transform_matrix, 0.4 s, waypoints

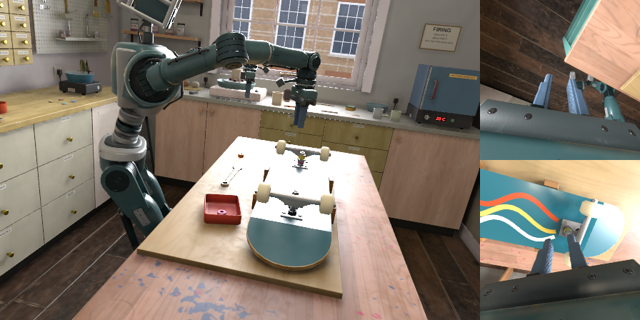R 540 -314 230, -1 0 -100, -3 100 0, 26. L 518 331 215, -1 0 -100, -17 -99 0, 26. Base. Camera 48 -1445 492, 24 91 -32, 97 -22 10
right matrix: -0.999 -0.032 -0.006 0.540 -0.032 0.999 0.003 -0.314 0.006 0.004 -1.000 0.230; gripper: 0.026
left matrix: 0.985 -0.170 -0.012 0.518 -0.170 -0.985 0.002 0.331 -0.012 0.000 -1.000 0.215; gripper: 0.026
base: 0.000 0.000 0.000

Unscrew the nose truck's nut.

right matrix: -0.878 0.478 -0.008 0.561 0.479 0.878 0.000 -0.304 0.007 -0.004 -1.000 0.212
left matrix: 0.986 -0.169 -0.010 0.518 -0.169 -0.986 0.001 0.331 -0.010 0.000 -1.000 0.215
